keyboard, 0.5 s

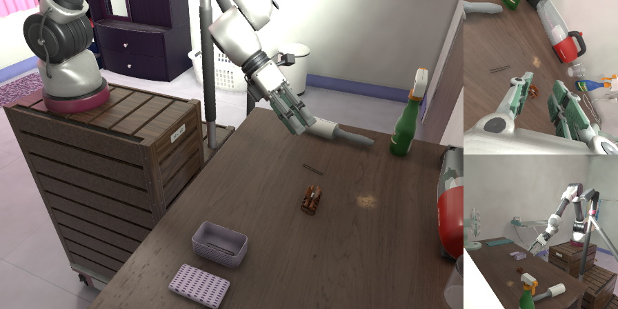R 149 406 684, 62 69 -38, 4 -51 -86, 41. Camera 583, 0 59 81, 100 1 0

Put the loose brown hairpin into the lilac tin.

> d20 f37 w21 i11 e17 l5
